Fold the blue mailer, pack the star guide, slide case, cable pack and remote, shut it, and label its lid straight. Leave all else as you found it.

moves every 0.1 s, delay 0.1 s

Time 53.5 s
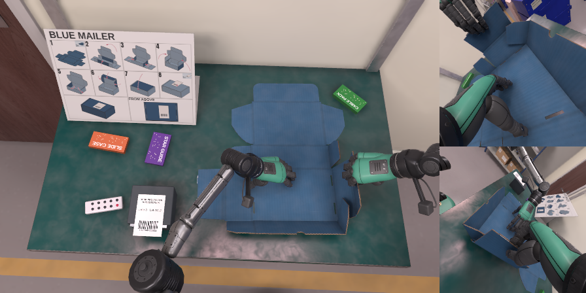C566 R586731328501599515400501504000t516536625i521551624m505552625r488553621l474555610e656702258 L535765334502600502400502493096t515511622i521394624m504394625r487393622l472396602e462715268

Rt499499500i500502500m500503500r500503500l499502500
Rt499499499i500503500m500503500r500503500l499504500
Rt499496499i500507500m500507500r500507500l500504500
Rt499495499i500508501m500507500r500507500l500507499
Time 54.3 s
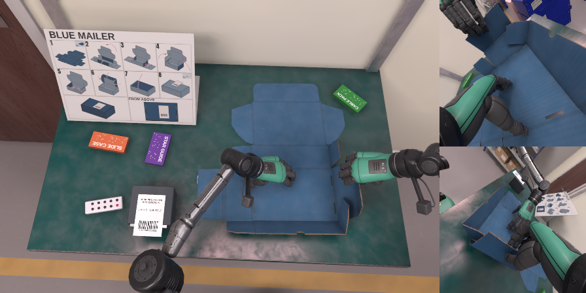C566 R586731329501599514400500505019t516528624i521561625m505562625r488563621l473565609e656702258 L535765334502600502400502493096t515511623i521394624m504394625r487393622l472396602e462715268

R499473504t498485499i500514500m499514500r500510500l500512500
R499467503t499480499i500517501m500515501r500516500l500516500e499485507
R500471503t500477498i500518500m500517500r500513501l500517500
R501484503t501483500i500518500m500518500r500519500l500517498 Lt500497500
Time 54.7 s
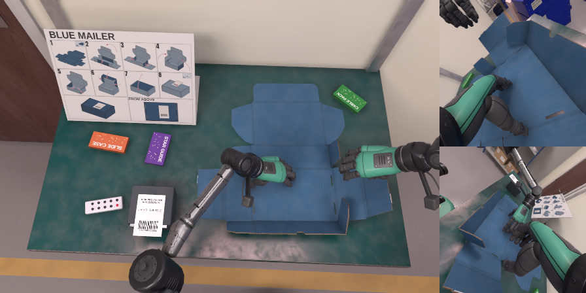C566 R585721329501599514400500505052t514511623i521577626m504577625r488576622l473580610e655699260 L535765335502600502400502493096t516511623i521394624m504394625r487393622l472396602e462715268

R500495502t501487501i500518500m500519500r500519500l500515496 Lm497497500
Rt501489501i500518500m500519500r500521499l500513494
Rt500490500i500513499m500515500r500513500l499510495 Lt500496501m497497501
Rt500494499i500508499r500508500
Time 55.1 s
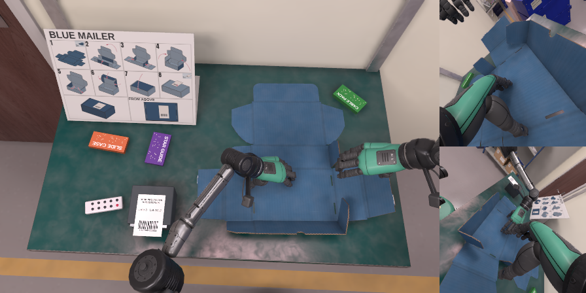C566 R585718329501599514400500505094t515492624i521601625m504600626r488600622l473598606e655696261 L535765334502600502400502493096t515511622i521394624m504393625r487393622l472396602e462715268

Rr500505500l499505497
R501502503
hold
hold
hold
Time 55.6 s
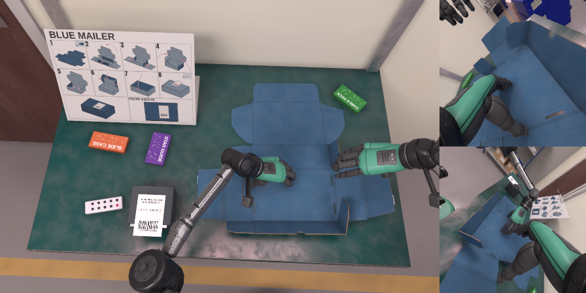C566 R586718329501599514400500505096t515488623i521604625m504606625r488607622l473601604e655697261 L535765334502600502400502493096t515511623i521394624m504393625r487393622l472396602e462715268

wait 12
Lt501496501
hold
hold
hold
L499501500498497502500
L499484499498493502500m498497500
L501461500499490502500
R498500500 L499444497499489501500t500503500m501502500e484479502
R487507498498502500500 L487445485500487500500t499504500m502503500
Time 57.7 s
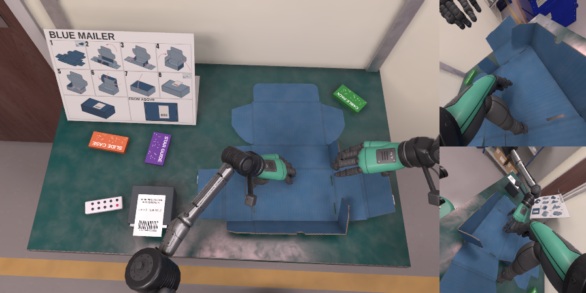C566 R586718330501599514400500505096t515488623i521604625m504606625r488607622l473601604e655697261 L535759335500600500401500485096t516507623i521394624m502391626r487393622l472396602e459713268

R474517498496504500500 L473456472499486500500t499504500
R462525499495505500500 L461473462499486500500
R457529499494506500500 L455486456499487500500t500501500
R456532499493507501500 L452492453499488500500
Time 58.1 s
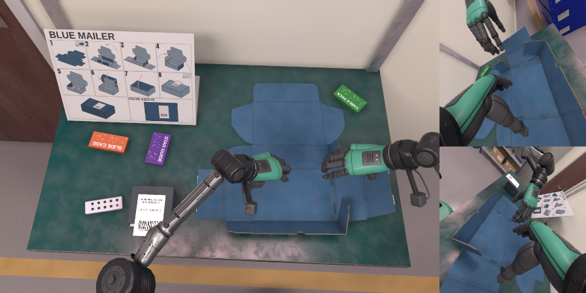C566 R577724329501600509400500509096t515488623i521604625m504606625r488607622l473601604e651699264 L526740326500600501406500466096t515512623i521394624m504393626r487393622l472396602e445705260

R459536498494507501500 L453492453499488499500
R470543498496504501500e483515505 L457494457499489499500
R481548498498502501500 L462495462499490500500
R492551499 L470495470499492500500
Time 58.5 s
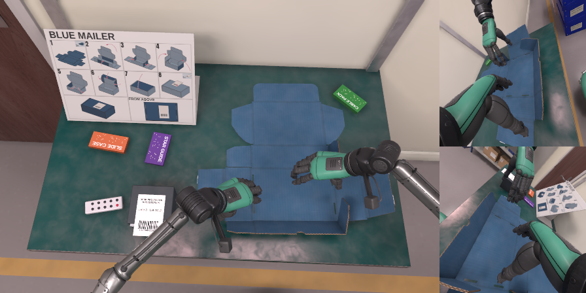C566 R562736329501600501401500517096t515488623i521604625m504606625r488607622l473601604e642705268 L509737310500600501412501452096t515512623i521394624m504394626r487393622l472396602e426695237

R498550499 L477496478499494500500
R501544499 L487498488499497500500
R501535499
R501524500
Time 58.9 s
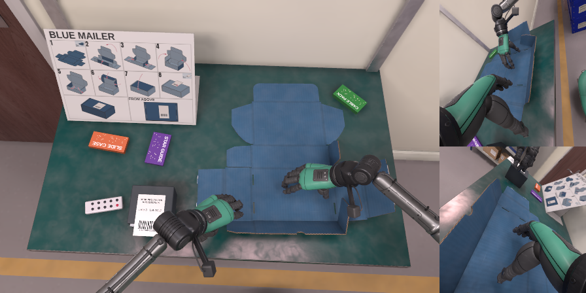C566 R559758329500600499402500518096t515488623i521604625m504606625r488607622l473601604e639713266 L497735298500600500417500444096t515512623i521394624m504394626r487393622l472396602e421682222

R501516500 L500501500
R503518499
R503521499
hold
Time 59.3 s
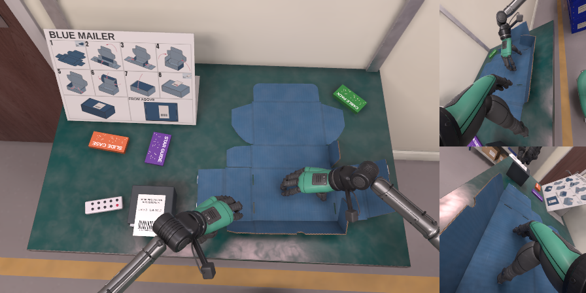C566 R558762329497600502402496518096t515487623i521604625m505605624r488607622l473601604e639715264 L497735297500600500417500444096t515512623i521394624m504394626r487393622l472396602e421681222

R503521499m499502502
Rm499503502
Rt501502501
R503521499497500496500
Rt501503501m498504503
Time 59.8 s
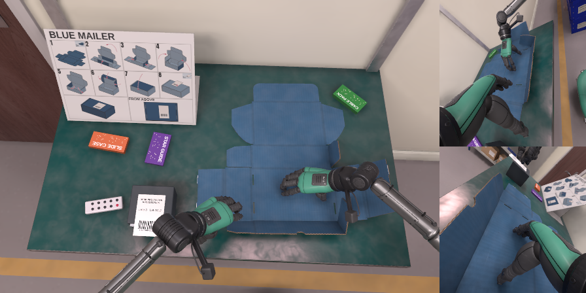C566 R558763329497600502402496518096t515486622i521604625m505605624r488607622l473601604e639715264 L497735297500600500417500444096t515512623i521394624m504394626r487393622l472396602e421682222

L500501504
Rt501503501m498505503 L499501506
R503521499t501503501
Rm498505502 L499502505
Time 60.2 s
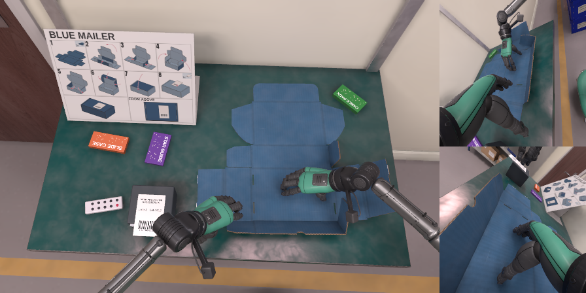C566 R558762329496600503402495518096t515487623i521604625m505605625r488607622l473601604e639715264 L497735298500600500417500444096t515512623i521394624m504394626r487393622l472396602e421682223

Rm497506501
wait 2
Li499500500m500504500
Rt502503501m497507501 Li498500500m500522496r500516501l500505503
Li496500500m501548481r500544493l502529507
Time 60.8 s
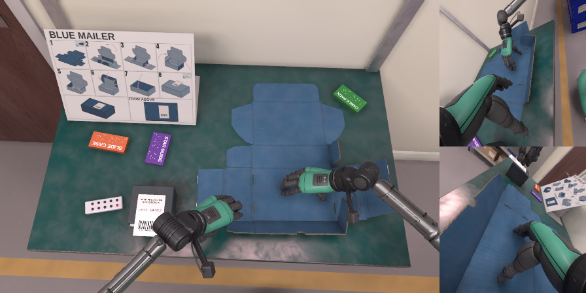C566 R558762329496600503402495518096t515488623i521604625m505605626r488607622l473601604e639715264 L497735298500600500417500444096t515512623i521394624m504396625r487393622l472396602e421682223

Rt503502501 Li495500499m502555458r502563465l506558492
Rm496507500 Lm502539455r503549448l507560463
L499501504r502521456l505535454
Lr501504479l501509468
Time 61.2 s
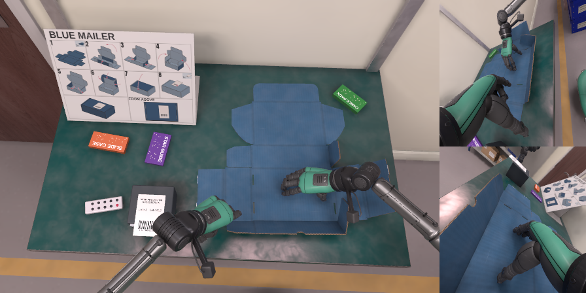C566 R559762329496600503402495518096t515488623i521604625m505605626r488607622l473601604e639715264 L497735298500600500417500444072t515512623i516395623m506455582r490459581l479460584e421682223

Rm496508500 Lm500501495r500501496
Lr500500498l501500497
Rm496508500 Lr500500496l501499496
Lr500500498l501500498
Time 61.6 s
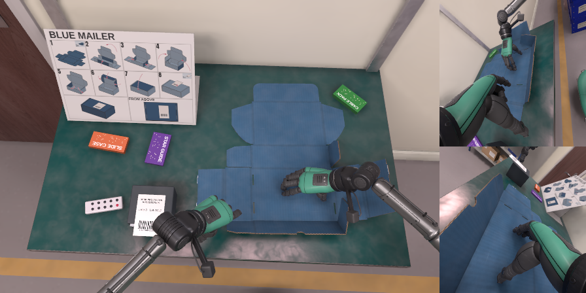C566 R559762329496600503402496518096t515488623i521604625m504606625r488607622l473601604e639715264 L497735298500600500417500444072t515512623i515394623m506457575r490460570l478462564e421682223

Lr500500498l500500498
Lr500500499l500500499
hold
Rm496509499 Lr500500499
L498504500500499500500t500492501i500511502
L494510490500498500500t500486501i500517500
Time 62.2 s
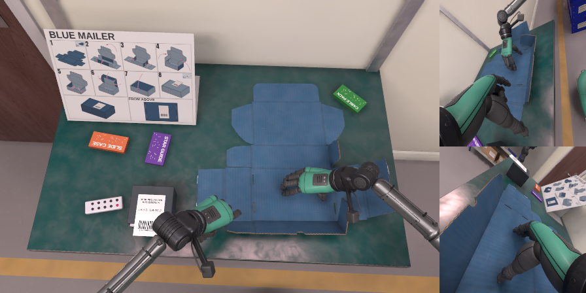C566 R559762329496600503402496518096t515487623i521604625m504607625r488607622l473601604e639715264 L497735298500600500417500444072t515512623i515395623m506457574r490460566l479461560e421682223

L490518480500497500500t500485500i500518495
Rm497503501 L487526473499497500500t500488495i500514488
Rt502504501i500502499m498500502 L487533472499496500500t500488488i501511484
Ri500503499m499498502 L490540477500494500500t501488484i500504493
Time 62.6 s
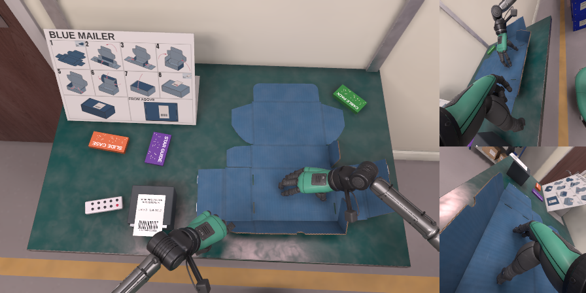C566 R558763329497600502402497518096t515487623i521604625m502613624r488607622l473601604e639715265 L493743288500600500420500441042t516494622i515417616m506457574r490460566l479461560e421674215

Rt502505501i501503499m500497503 L495546485500492500500t500493490i500501497
Rm500495503 L501549495499492500500t500493498i501507497m500500499r500500498l500500498
Rm500494503 L504545505499492500500t499499497i500502496m500499500r500499500l500500499
Rm500492503 L506531519499492500500t500495499i500504500m500500499r500500499l500500499
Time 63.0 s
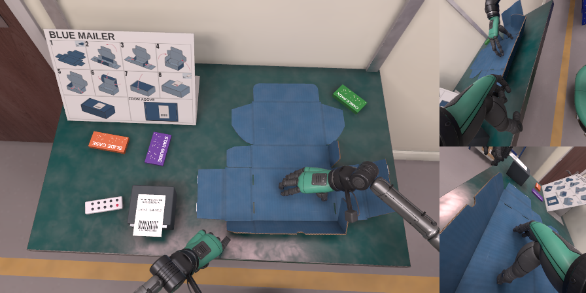C566 R558763329497600502402497518096t515486622i521606624m502614624r488607622l473602604e639715265 L492761282500600500426500432028t516484610i516424609m506457574r490460565l479461559e421672213

Rt502506502i500499500m501491503 L506517529500493501500t500501497i500497500m500500501r500500501l500500501
Rm501490503 L508506536500496501500i500498500
Rt501507502m501488503 L509502536500500500500
Rm501488503 L510500533500508500500
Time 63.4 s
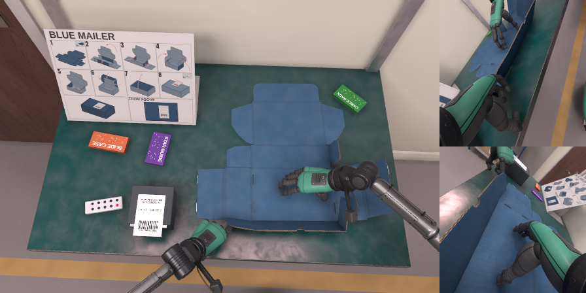C566 R558763329497600502402497518096t516485622i522606624m503613624r488607622l473602604e639715264 L495767293500600500432500427029t516483608i516423608m506457574r490460566l478461560e421685221

Rt501509502m501487503 L511500528500515500500i500499499
Rm501486503 L514500524500519500500e509519523
Rt501510503m501485504 L517500521500521500500i499498500
Rt501511503m501483504 L519500518500521501500i499498500
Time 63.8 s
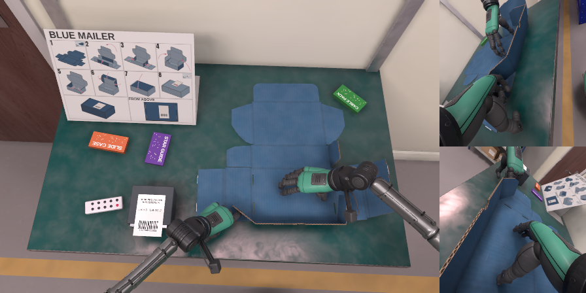C566 R558763329497600502402497518096t516486622i522606624m503612624r488607622l472602604e639715264 L500767303500600500418500442029t516484607i516422607m506457574r490460566l478461560e424695230

Rt500511503m502482504 L521501513500521500500
Rt500513503m502481504 L522500511500520500500
Rt500514503m502480503 L523501508500520500500
Rm502479503 L523501505500520501500
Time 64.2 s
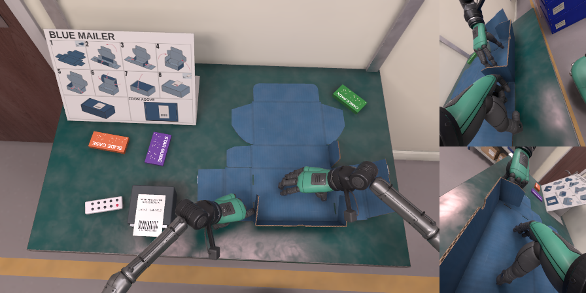C566 R558763329497600502402497519096t516485622i522606624m503612624r488607622l472602604e639715264 L508766308500600500405500468030t516484607i516421607m506457574r490460566l478461560e430703239

Rt500513503m502478504 L522501504500521501500
Rt500511503m502477504 L520501506500521501500
Rt499510502m502475504 L517501507500518500500
Rt499509502m502475504 L513502505500511500500
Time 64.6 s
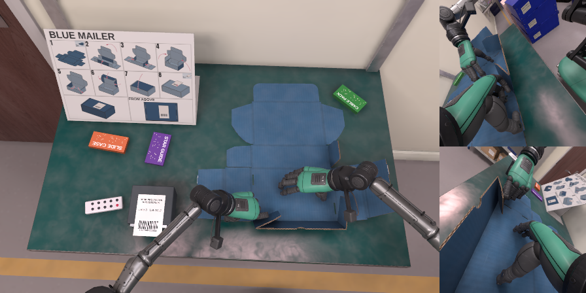C566 R558763329497600502402497519096t516486622i522606624m504612624r488607622l472602603e639715264 L515766309500600500400500493030t516484607i516422607m506457574r490460566l478461560e437708248

Rt499509501m502474503 L509497503500503500500i500499501
Rt499507501m502473503 L504485505501499500500
Rm502472503 L501470509502497499500
Rt498507501m502471503 L500459513502496499500e495485505
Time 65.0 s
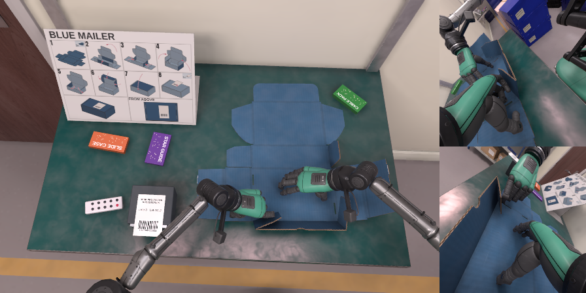C566 R558763329497600502402497519096t516485621i522606624m504612624r488607622l472602603e639715265 L519762311501600502400501502030t516484607i516421608m506457574r490460566l478461560e440709252

Rt498508501m502470503 L498458519502496498500e497485507
Rt498509502m502469503 L493469532503495498500
Rm502469503 L489484543504495498500
Rt498508502m501470503 L486500549503495498500i500501500
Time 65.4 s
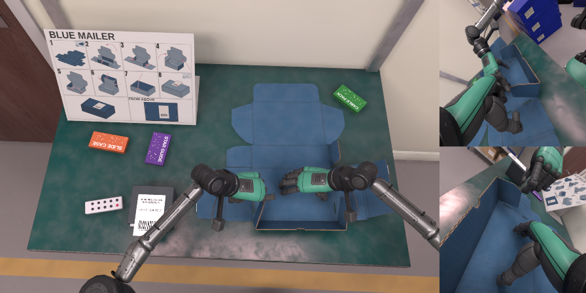C566 R558762329496600503402496519096t516485621i522606624m504608625r488607622l472603603e639715264 L518748320503600506400503495030t516484607i516421608m506457574r490460566l478461560e439704254

L484511550503495498500
L483516551503495499500
Rt497509502m502476502 L483517551504496499500
Rm502478502 L483516551504496499500
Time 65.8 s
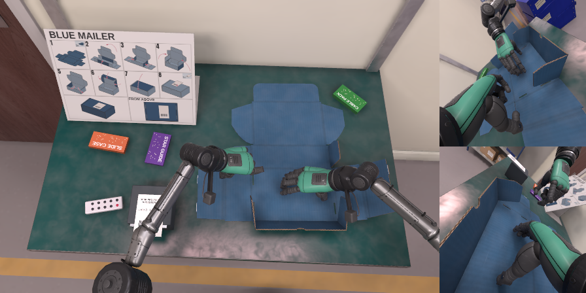C566 R558762329495600503402495519096t516485621i522606624m503602625r488607622l472603603e639715264 L512751337505599509401506490030t516484607i516422608m506457574r490460566l478461560e446706261

Rm502479502 L484518548504496499500e525499520
Rm502480502 L486524541504496499500
Rt497508501m502481502 L489529532503497500500
Rm502482503 L494531518
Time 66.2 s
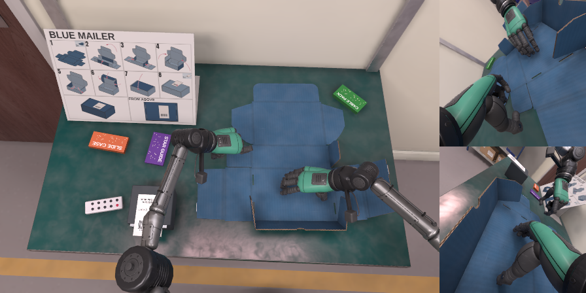C566 R558762329496600503402495519096t515485622i522606624m504602625r488607622l472603603e639715264 L507758355507599514401509485030t516484607i516422608m506457574r490460566l478461560e457707269

Rm502483503 L498526509
L499517503
Rm502484503
hold
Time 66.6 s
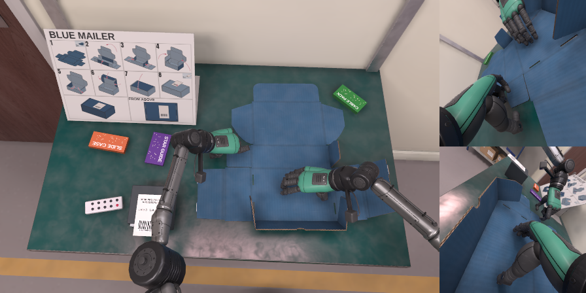C566 R558762329496600503402495519096t515486621i522606624m504603626r488607622l472603603e639715264 L505767359506599515402509484030t516484607i516422608m506457574r490460566l478461560e463709272

Rt496507501m502485503
hold
Rm503486503
Rm503487503 L501503502
L501504502
Rm502488503
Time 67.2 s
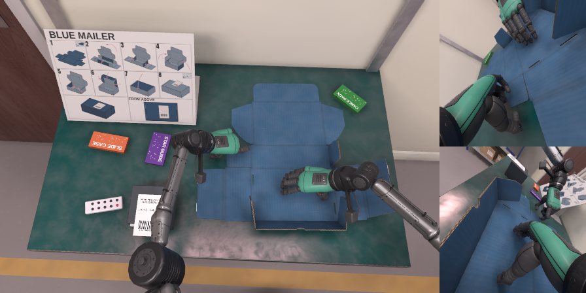C566 R558762329496600503402495519096t515487622i522606624m504603626r488607622l472603603e639715264 L505768359506599515402509484030t516484607i516422608m506457574r490460566l478461560e463709272

Rm502489503
hold
Rm502490503
Rm502491503
hold
Rm502492502
hold
Rm502493502
Rm502493503
Rm502494503
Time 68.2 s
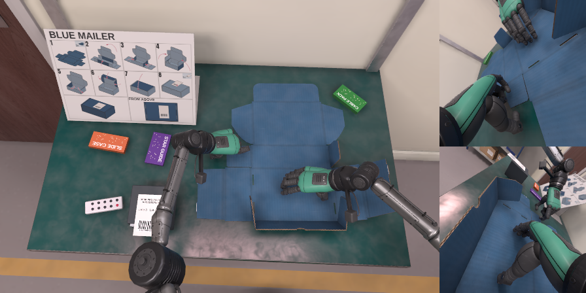C566 R558762329496600503402496520096t515487622i522606624m504604625r488607622l472603603e639715264 L505768359506599515402509484030t516484607i516422608m506457574r490460566l478461560e463709272

hold
Rt496506501m502494503
Rm502495503
hold
Rm502496503
hold
hold
Rm502497502
hold
hold
Rm502498502
hold
hold
Rm502499502
hold
hold
Rm501500502
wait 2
R502520498t496505501m501501502 L502506502
R502519498 L506509502
R502518498 L509508502
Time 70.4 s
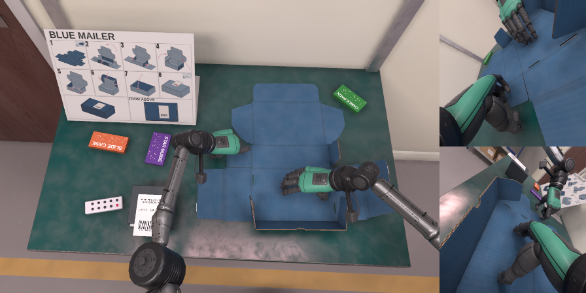C566 R559762329497600503402496519096t515488622i522606624m504605625r488607622l472603603e639715264 L506768359506599515402509484030t516484607i516422608m506457574r490460566l478461560e463709272

L510504502
Rt496505501m502502502 L510502502
L510501502
L507500502
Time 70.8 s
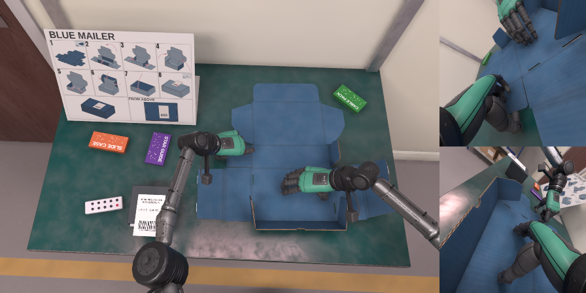C566 R559762329497600502402496519096t515489622i522606624m504605625r488607622l472603603e639715264 L510770359506599515402509484030t516484607i516422608m506457574r490460566l478461560e464710272

L505498502t500499499
Rm502503502 L504494502
L504488502
Rm502503501 L507483502t501497498
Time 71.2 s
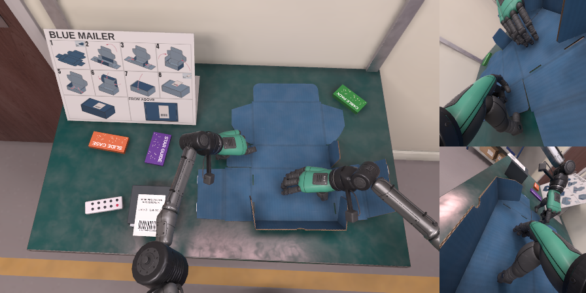C566 R559762329496600502402496520096t515489622i522606624m504605626r488607622l472603603e639715264 L510768359506599515402508484032t515486608i516422608m506457574r490460566l478461560e464710272

Rm501504501 L509481502
L513481502t501496498
L515484501t501496498
Rm502504500 L507496501t501496498
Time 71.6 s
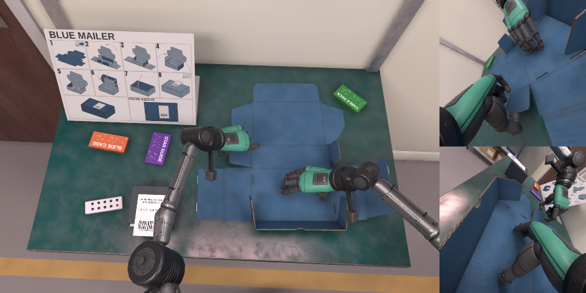C566 R559762329496600503402496520096t515489622i522606624m504605626r488607622l472603603e640715264 L512760359506599516402508484031t516486607i516422608m506457574r490460566l478461560e463708272

L495511502
Rm502504500 L484526502e498504497
L480530502
Rt497504501 L484522502t501500499
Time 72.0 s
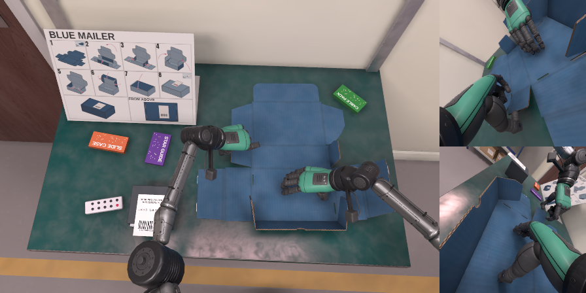C566 R559762329497600502402497520096t515489622i522606624m504606625r488607622l472603603e639715264 L511761359506599515402508484028t516482606i516422608m506457574r490460566l478461560e462708272

Lt500502500
Rm501504501 Lt500503501
Lt499503501
Rt497503500
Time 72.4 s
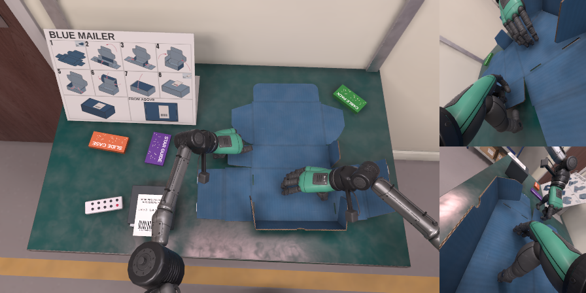C566 R559762329497600502402497520096t515490623i522606624m504606625r488607622l472603603e639715264 L507766359506599515402509484028t517483606i516422608m506457574r490460566l478461560e462709272

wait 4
Rm501504501
hold
hold
hold
L500508503
Rm501505501 L502513503
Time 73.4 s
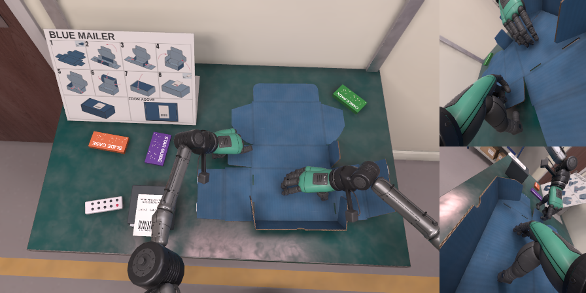C566 R559762329497600502402497519096t515490622i522606624m504606625r488607622l472603603e639715264 L507766359506599515402509484030t516485607i516422608m506457574r490460566l478461560e462709272

L506512502
L508506502
L509502502
L510501502
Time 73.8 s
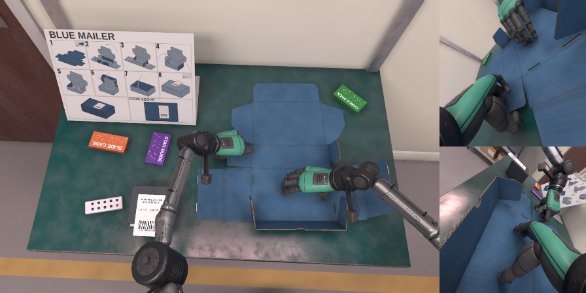C566 R559762329497600502402497519096t515490622i522606624m504606625r488607622l472603603e639715264 L509769359506599515402509484030t516485607i516422608m506457574r490460566l478461560e464710272

L511495502
L512488502
L514482502t501497499
L516481501t501495499
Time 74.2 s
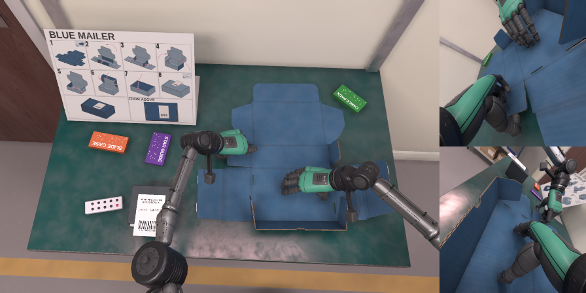C566 R559762329497600502402496519096t515489622i522606624m504606625r488607622l472603603e639715264 L511767359506599515402508484033t515488608i516422608m506457574r490460566l478461560e464709272

Rm501506500 L520480501t501495499
L520480502t501496499
Rm501506500 L523480502
L526483502499499499500
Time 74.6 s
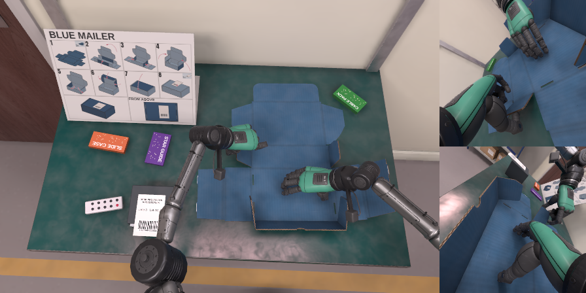C566 R559762329497600502402497519096t515490622i522606624m504607625r488607622l472603603e639715264 L519758359506599516402508484029t516484607i516422608m506457574r490460566l478461560e464707273

L531488503500496499500
L533495504500493500500t500500499e509496505
L531505505500491500500e510498505
L529512505500491500500t500501500
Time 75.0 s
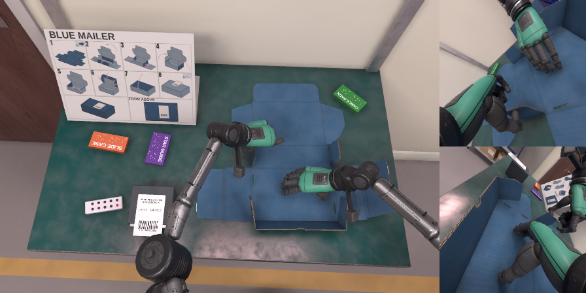C566 R559762329497600502402497519096t515490622i522606624m504607625r488607622l472603603e639715264 L530753359506599516403509479028t516483607i516422608m506457574r490460566l478461560e467706275

L525520504499491500500t500501500
L521524505500491500500
Rt498503501 L515525505500492500500t500501500
L510525504500493500500
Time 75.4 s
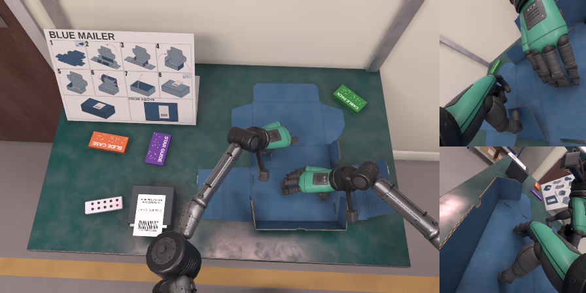C566 R559762329497600502402497519096t515490622i522606624m504607625r488607622l472603603e639715264 L541758360503599516406508467029t516483607i516422608m506457574r490460566l478461560e472707277

L505522504t500502500
L502516503t499502500
Rt498503500 L497496502499501499500
L492475501498504499500
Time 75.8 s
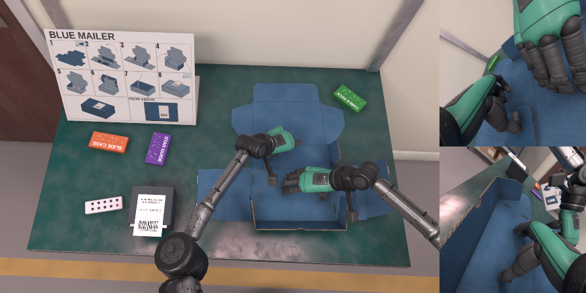C566 R559762329497600502402497519096t515490623i522606624m504606625r488607622l472603603e639715264 L544766361502599516408508461030t516484607i516422608m506457574r490460566l478461560e476710276

L487458500497506499500
L482453498496507499500
Rm501505501 L473458493495508499500t501500500
L463468487495509499500e473486495
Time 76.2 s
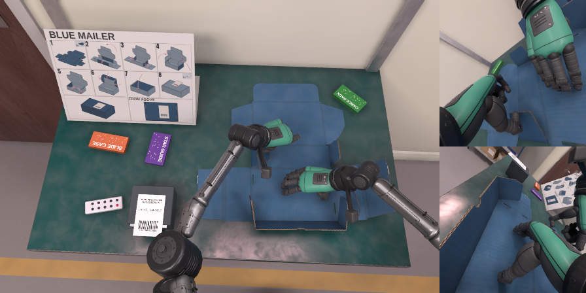C566 R559762329497600502402497519096t515490622i522606624m504607625r488607622l472603603e639715264 L540752360504599513406508467030t515485607i516422608m506457574r490460566l478461560e471705277

L454484481495509499500e466493488
L449496477495508499500e465499482
L448506476494507499500e468503479
L448510477495507499500e471502479
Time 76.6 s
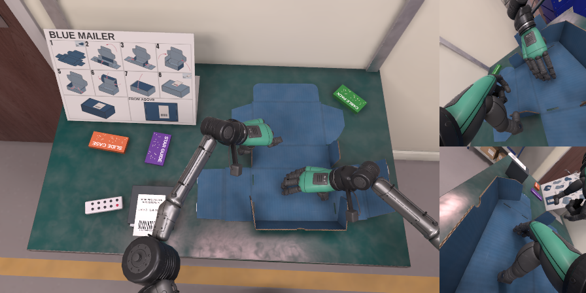C566 R559762329497600502402497519096t515490622i522606624m504607625r488607622l472603603e639715264 L523743352506600507403508478030t516485607i516422608m506457574r490460566l478461560e459702273

L449517478495508499500e475503480
L449522480495508499500
L450527482495508499500
L453530483495507499500
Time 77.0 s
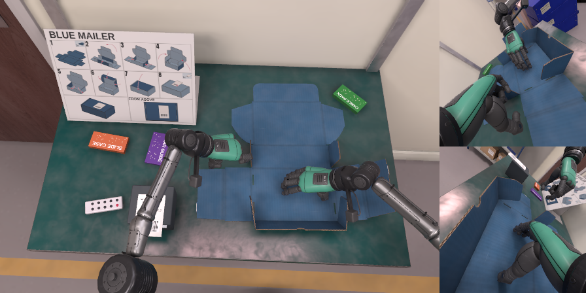C566 R559762329497600502402497519096t515490622i522606624m504607625r488607622l472603603e639715264 L502747342508600501401508488030t516485607i516422608m506457574r490460566l478461560e448703264

L459533485496506500500
L467536489496505500500
L480536495
L491532499499502500500
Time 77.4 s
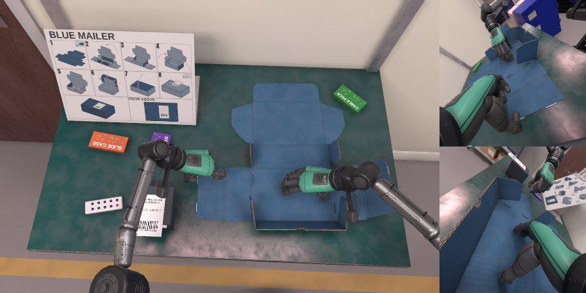C566 R559762329497600502402497519096t515490622i522606624m504607625r488607622l472603603e639715264 L486760335509599495400509496030t516485607i516422608m506457574r490460566l478461560e445706260

L498520501
hold
L500502503
hold
